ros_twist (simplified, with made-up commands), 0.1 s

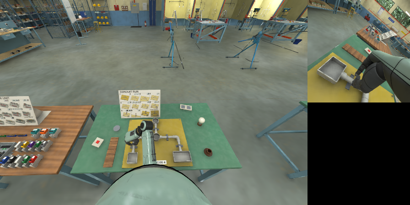R 460 168 71, -1 0 -100, -2 100 0, 10, tips 20 35 149, 21 74 151, 8 55 76, -14 52 68. Base. Head 0 45. Camera 112 0 891, 71 0 -71, 0 -100 0

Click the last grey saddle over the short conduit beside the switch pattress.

twist: {linear: {x: 0.000, y: 0.005, z: -0.037}, angular: {x: 0.00, y: 0.01, z: -0.09}}
gripper: {position: 0.000}
thumb: {thumb_x: 0.000, thumb_y: 0.000, thumb_z: 0.000}
index: {index_x: 0.000, index_y: 0.000, index_z: 0.000}
middle: {middle_x: 0.000, middle_y: 0.000, middle_z: 0.000}
ring: {ring_x: 0.000, ring_y: 0.000, ring_z: 0.000}
cmd_vel: {linear: {x: 0.000, y: 0.000}, angular: {z: 0.00}}
head: {pan: 0.00, tilt: 0.00}
